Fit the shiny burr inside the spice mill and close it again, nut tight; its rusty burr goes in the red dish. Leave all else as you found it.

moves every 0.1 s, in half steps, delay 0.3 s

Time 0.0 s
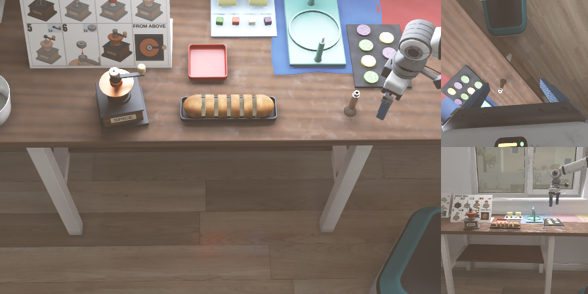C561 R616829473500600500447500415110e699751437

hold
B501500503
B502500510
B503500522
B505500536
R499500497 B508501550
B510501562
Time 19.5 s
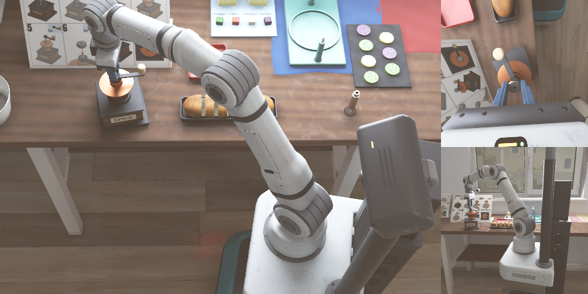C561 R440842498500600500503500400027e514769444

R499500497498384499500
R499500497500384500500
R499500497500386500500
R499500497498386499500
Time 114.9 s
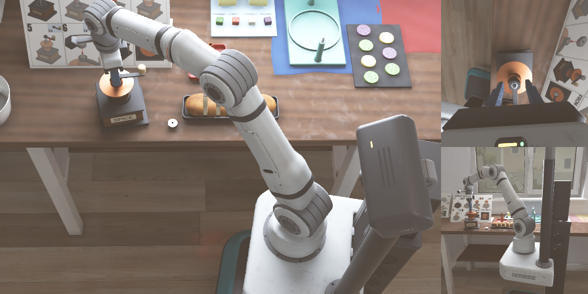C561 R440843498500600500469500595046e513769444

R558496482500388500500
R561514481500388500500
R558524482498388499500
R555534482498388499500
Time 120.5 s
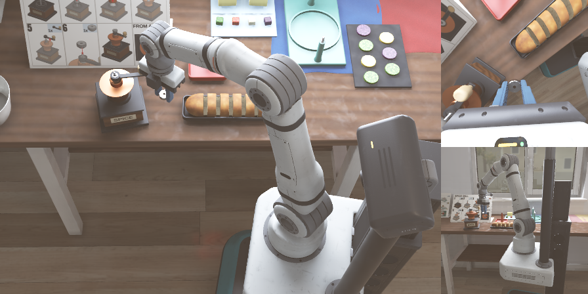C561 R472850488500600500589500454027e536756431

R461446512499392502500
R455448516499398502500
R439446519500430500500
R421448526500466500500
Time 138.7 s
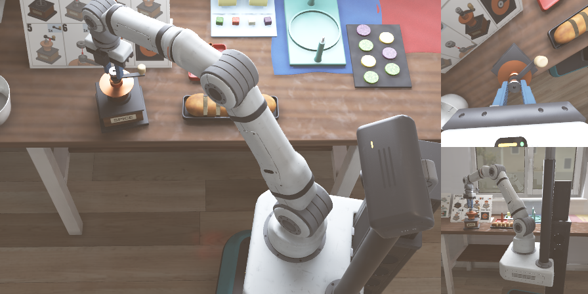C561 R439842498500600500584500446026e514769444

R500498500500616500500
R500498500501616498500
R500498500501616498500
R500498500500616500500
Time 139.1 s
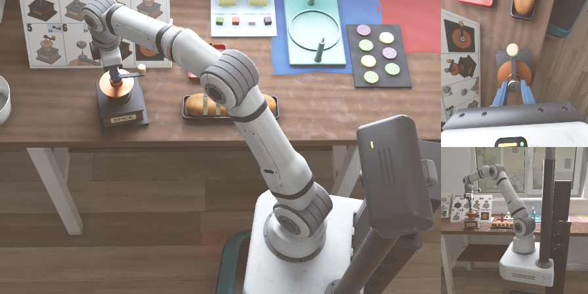C561 R439842498500600500517500401026e514769444

R500498500502616501500
R500498500501618498500
R500498500500618500500
R500498500500616500500
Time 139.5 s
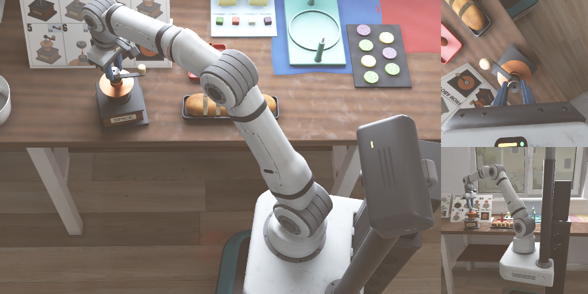C561 R439842498500600500439500420026e513769444

R500498500501616498500
R500498500501616498500
R500498500501616498500
R500498500501616498500
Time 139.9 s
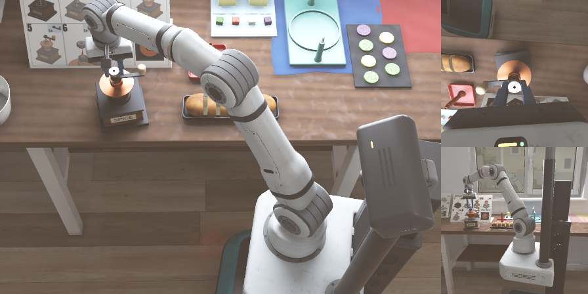C561 R439842498500600500400500491026e514769444

R500498500501616498500
R500498500500616500500
R500498500500616500500
R500498500500618500500
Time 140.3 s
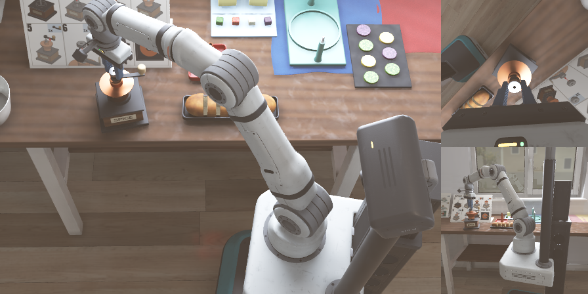C561 R439842498500600500426500567026e514769444

R500498500500618500500
R500498500500592500500
R500498500500548500500
R500498500500514500514
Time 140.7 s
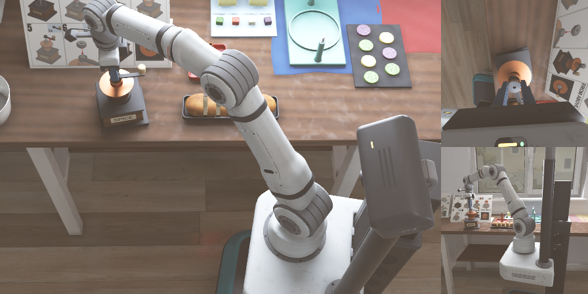C561 R440842498500600500499500600026e514769444

R500498500500500500512
hold
hold
R500500500
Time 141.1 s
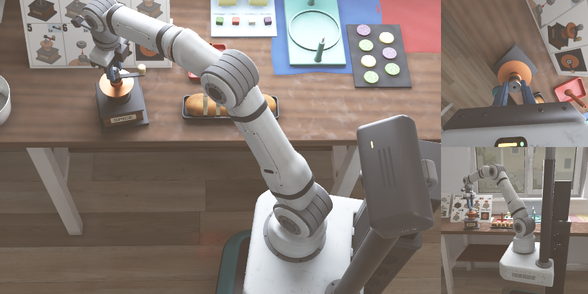C561 R440842498500600500540500591026e514769444

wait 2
R500500500500456500500
R500500500500410500500
R500500500500386500500
R500500500500384500500
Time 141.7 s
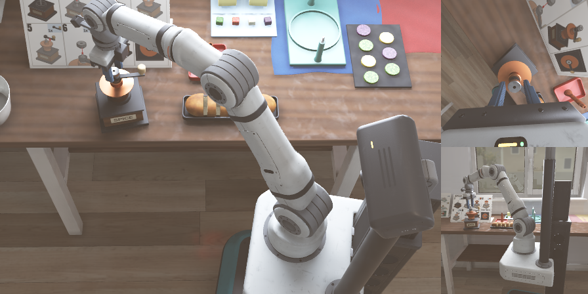C561 R439842498500600500540500592038e514769444

R500498500500382500500
R500498500500382500500
R500500500500384500500
R500500500500384500500
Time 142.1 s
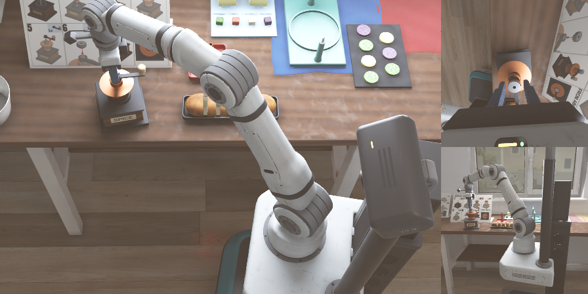C561 R439842498500600500470500595038e513769444

R500500500500384500500
R502498501498384499500
R502500501498384499500
R500500500499384502500
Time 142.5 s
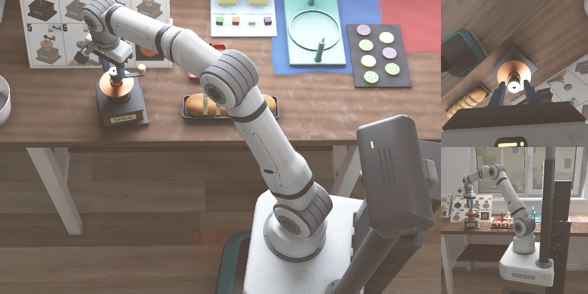C561 R439842498500600500409500542038e513769444

R501500498499384502500
R501498498500384500500
R500500500500384500500
R500500500500384500500
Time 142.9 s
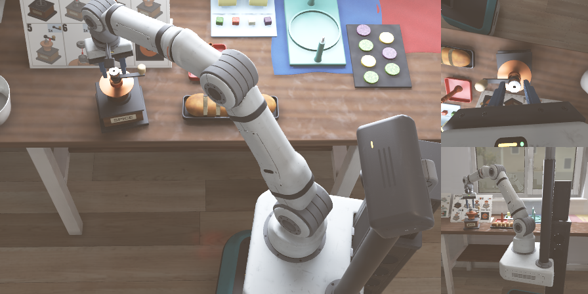C561 R439842498500600500408500462038e514769444

R502500501500384500500
R500500500500384500500
R500500500500384500500
R500498500500384500500
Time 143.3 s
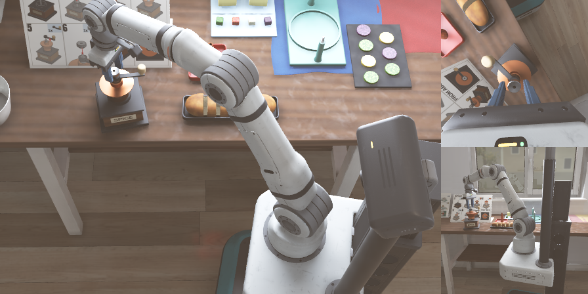C561 R439842498500600500465500406038e514769444

R500498500500384500500
R500500500500384500500
R500500500500384500500
R500500500500390500500
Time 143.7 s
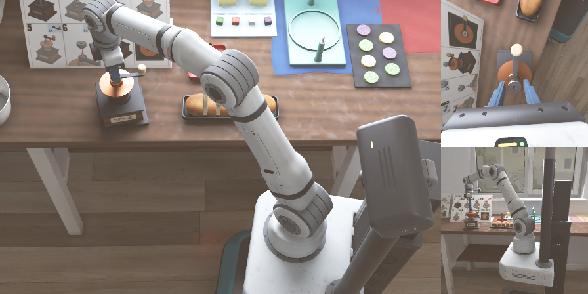C561 R439842498500600500545500411038e514769444

R500498500500428500500
R500500500
hold
hold
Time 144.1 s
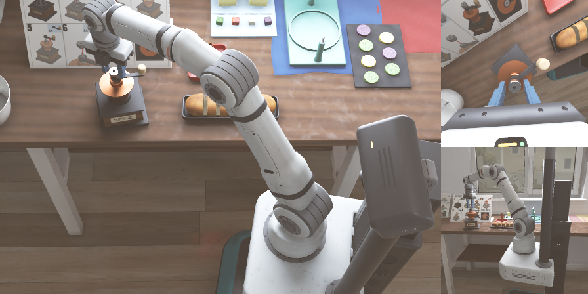C561 R439842498500600500596500472038e514769444

R500500500500500500462
hold
hold
hold
hold
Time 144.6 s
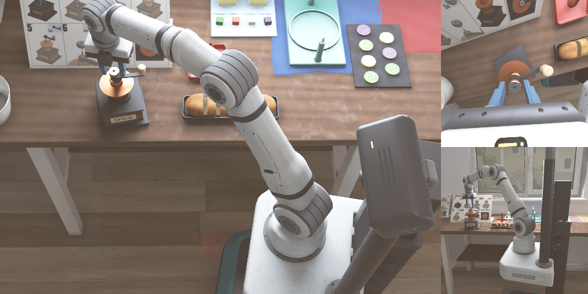C561 R439842498500600500599500484038e513769444

hold
R500498500500508500500
R500498500500546500500
R500498500500588500500
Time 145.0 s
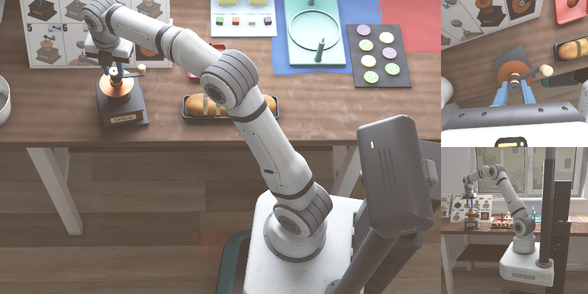C561 R439842498500600500599500484027e513769444

R500498500500612500500
R500498500500616500500
R500498500502616501500
R500498500502616501500
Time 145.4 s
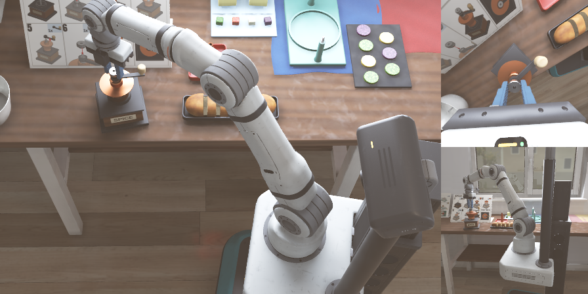C561 R439842498500600500584500446027e513769444

R500498500500616500500
R500498500500616500500
R500498500500616500500
R500498500500616500500
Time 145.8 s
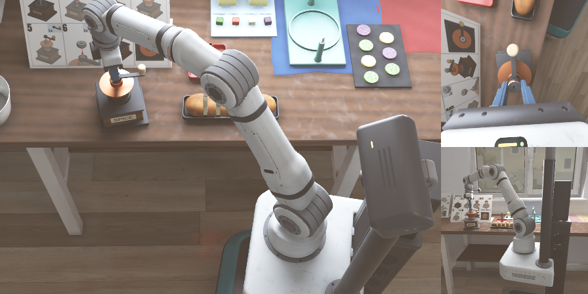C561 R439842498500600500517500401027e514769444

R500498500501616498500
R500498500501616498500
R500498500500618500500
R500498500500618500500
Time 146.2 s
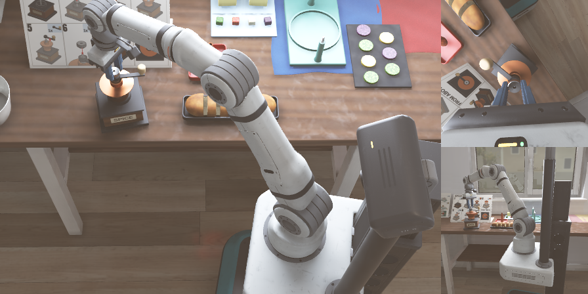C561 R439842498500600500439500420027e514769444

R500498500501616498500
R500498500501616498500
R500498500501616498500
R500498500501616498500
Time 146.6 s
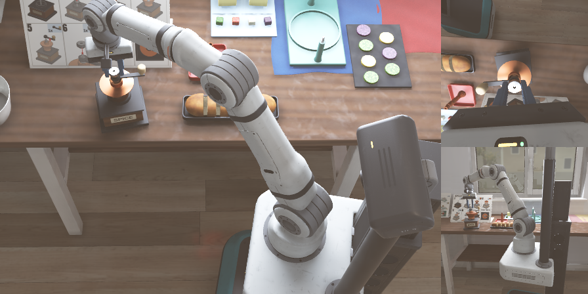C561 R439842498500600500400500491027e514769444

R500498500501616498500
R500498500500616500500
R500498500500616500500
R500498500500618500500
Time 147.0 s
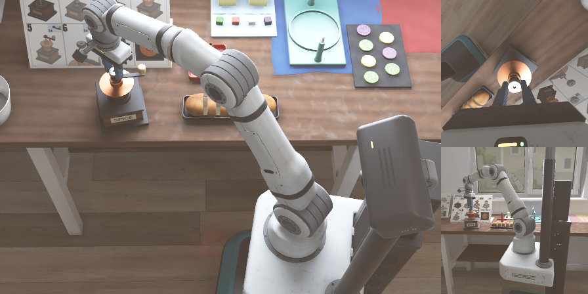C561 R439842498500600500426500567027e514769444

R500498500500618500500
R500498500500608500500
R500498500500570500500
R500498500500528500514
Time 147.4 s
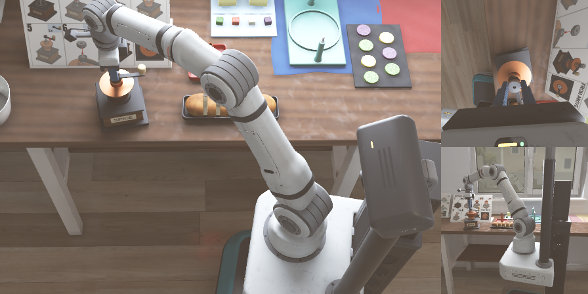C561 R439842498500600500500500600027e514769444

R500498500500506500511
hold
hold
hold
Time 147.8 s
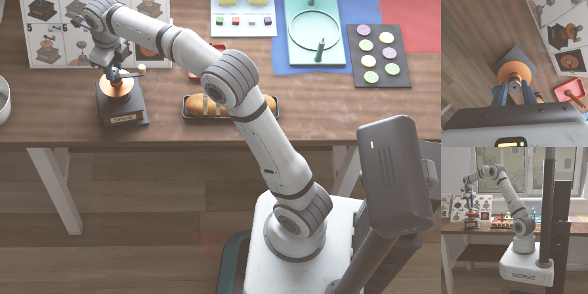C561 R439842498500600500540500592034e514769444

hold
R500500500500482500500
R500500500500462500500
R500500500500432500500
R500500500500408500500
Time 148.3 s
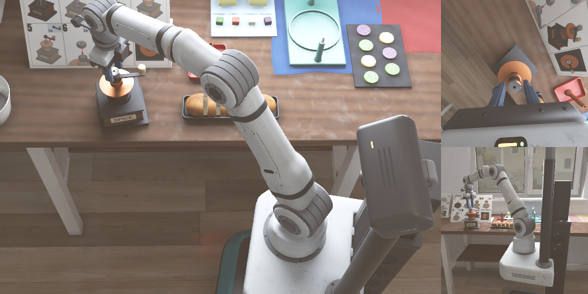C561 R439842498500600500540500592038e514769444

R500500500500394500500
R500500500500390500500
R502500501500390500500
R502500501500390500500
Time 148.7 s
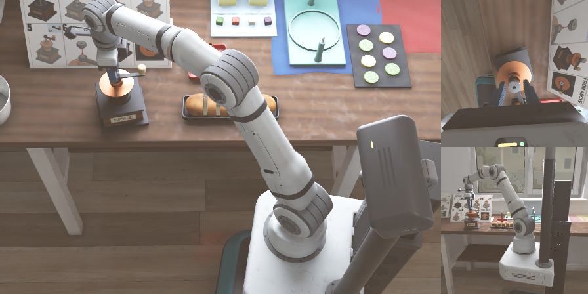C561 R439842498500600500488500599038e514769444

R500498500500390500500
R501498498500392500500
R501500498498392499500
R500500500498390499500
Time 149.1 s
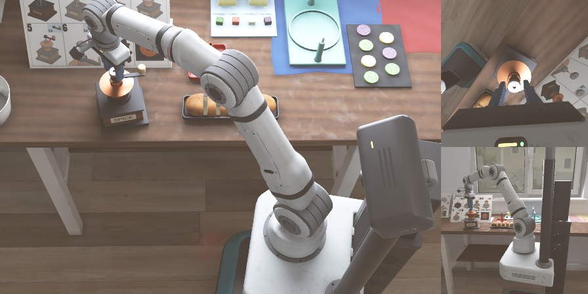C561 R439842498500600500421500562038e514769444

R499500502500390500500
R500500500500390500500
R501498498500390500500
R500500500500390500500
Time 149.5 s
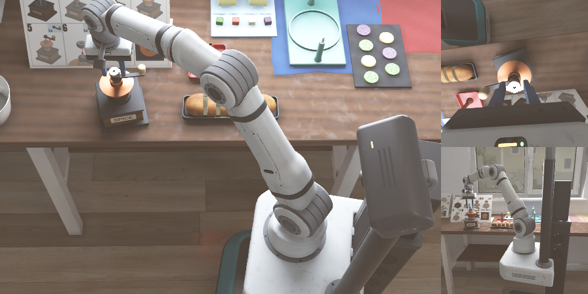C561 R439842498500600500401500489038e513769444

R500500500500392500500
R502500501500392500500
R500498500498390499500
R500498500498390499500
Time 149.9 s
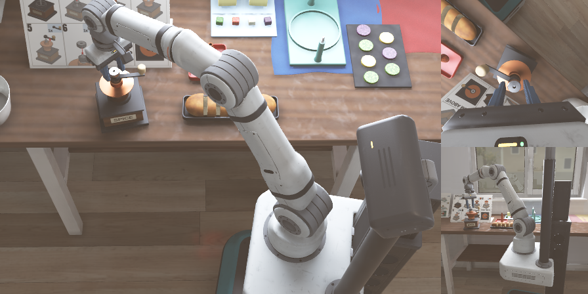C561 R439842498500600500437500422038e514769444

R500500500500390500500
R500500500499390502500
R500498500499390502500
R500500500500392500500
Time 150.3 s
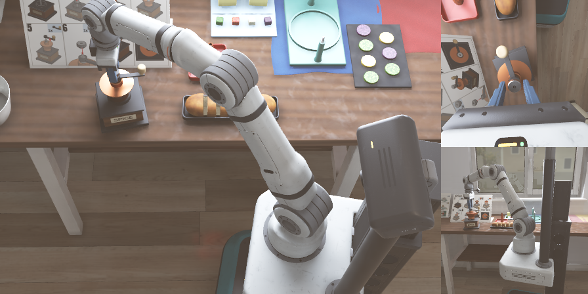C561 R439842498500600500510500400038e513769444

R500500500500392500500
R500500500500390500500
R502500501500390500500
R502500501500398500500
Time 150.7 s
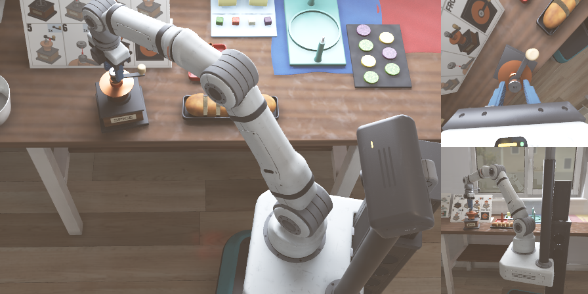C561 R439842498500600500577500436038e514769444

R501498498500434500500
hold
R500500500
R500500500499500502500
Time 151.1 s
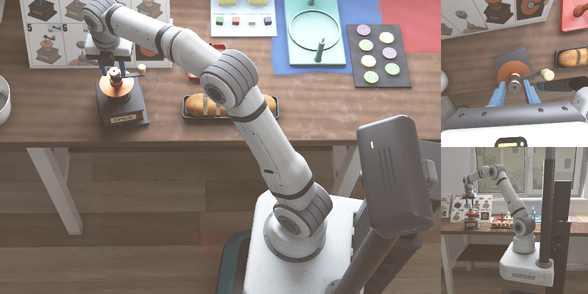C561 R439842498500600500600500504038e513769444

R500500500499500502462
R500498500500500500500
hold
R500500500
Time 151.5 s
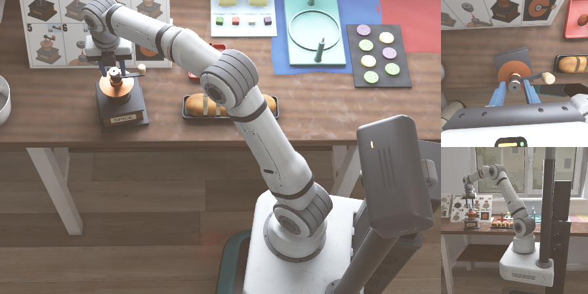C561 R439842498500600500600500509038e514769444

hold
hold
R500500500500524500500
R500500500500568500500
R500500500500602500500
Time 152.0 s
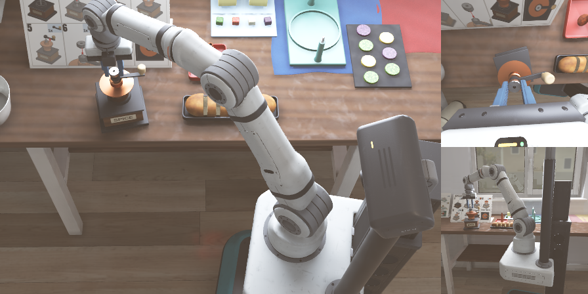C561 R439842498500600500600500509026e514769444

R500500500500616500500
R500500500500616500500
R500500500501616498500
R500500500501616498500
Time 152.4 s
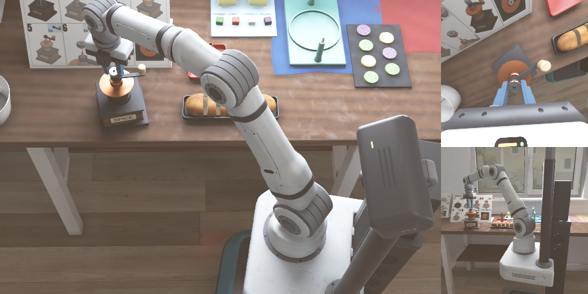C561 R439842498500600500591500459026e514769444

R500500500500616500500
R500500500500616500500
R500500500500618500500
R500500500500618500500
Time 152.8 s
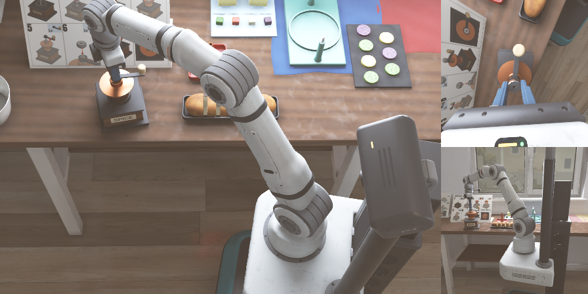C561 R439842498500600500532500405026e514769444

R500500500500616500500
R500500500500616500500
R500500500500616500500
R500500500501616498500
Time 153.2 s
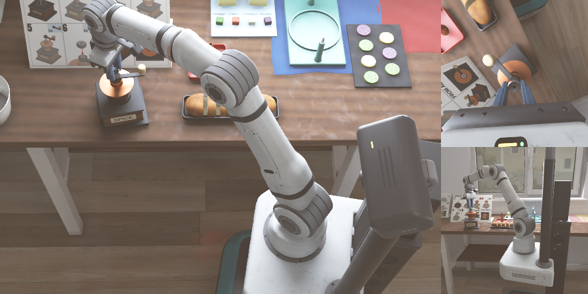C561 R439842498500600500451500413026e514769444

R500500500500616500500
R500500500500616500500
R500500500501616498500
R500500500500616500500
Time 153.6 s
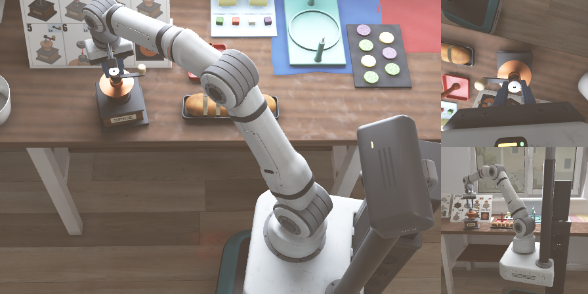C561 R439842498500600500403500476026e514769444

R500498500500618500500
R500498500500618500500
R500498500500616500500
R500498500500616500500
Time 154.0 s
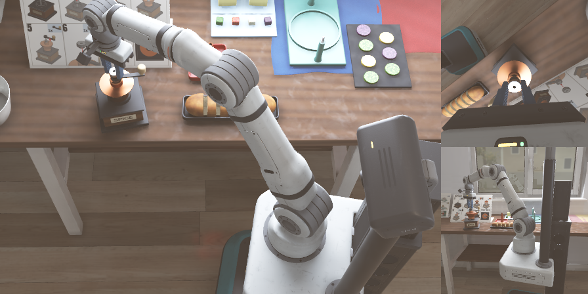C561 R439842498500600500417500555026e514769444

R500498500500618500500
R500498500500594500500
R500500500500550500500
hold
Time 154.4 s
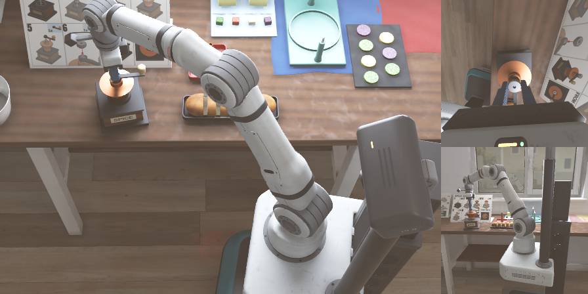C561 R439842498500600500484500599027e514769444

R500500500500504500500
hold
hold
R500500500500502500523
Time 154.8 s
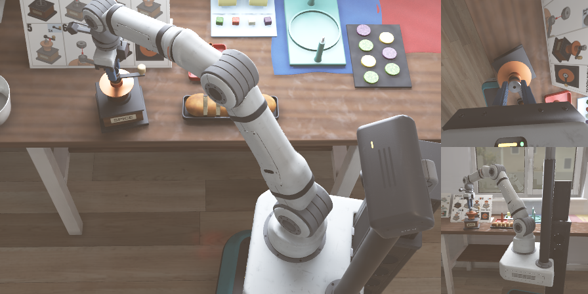C561 R439842498500600500515500599026e514769444

hold
hold
hold
hold
hold
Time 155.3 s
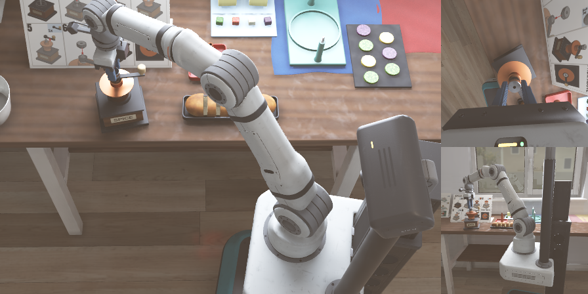C561 R439842498500600500516500599033e514769444

R502494501
R502470501
R503442499500498500540
R509420491500498500540
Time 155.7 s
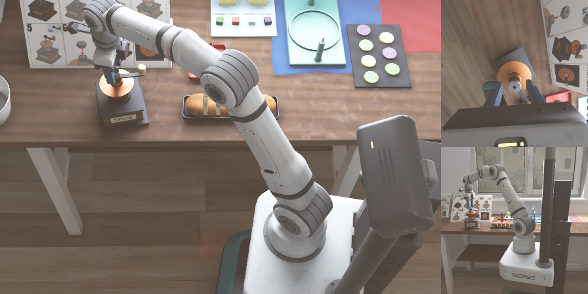C561 R439842498500600500516500599049e514769444

R521414484501500498540
R542424469501500498540
R559440457500500500540
R569452449500500500539
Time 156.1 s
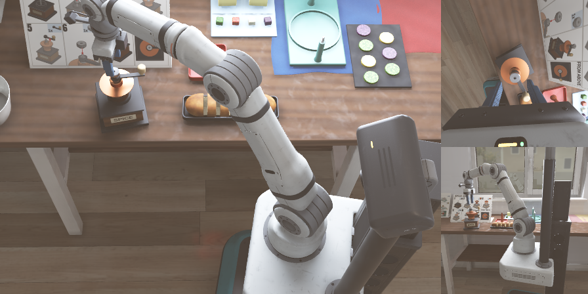C561 R441830497500600500516500599057e515768443

R569460449
R556472458498500499500
R538482472
R518492486
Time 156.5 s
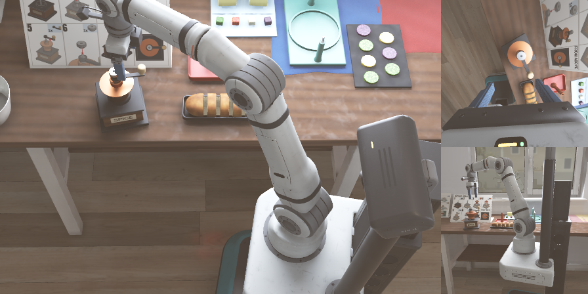C561 R453818488500600501516499599093e526760434

hold
hold
R500500500
hold
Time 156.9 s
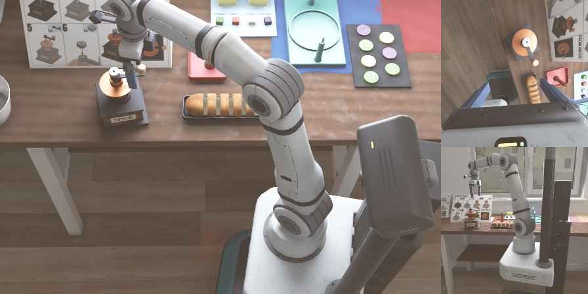C561 R460814483500600500516500599110e534756428

hold
hold
hold
hold
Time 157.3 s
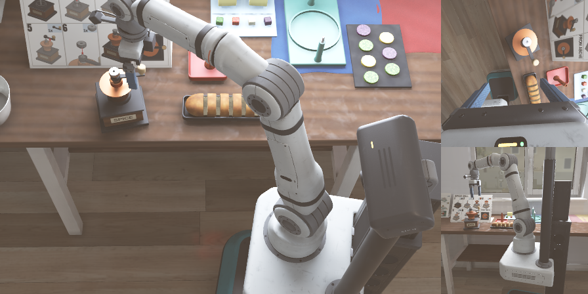C561 R460814483500600500516500599110e534756428

hold
hold
hold
hold
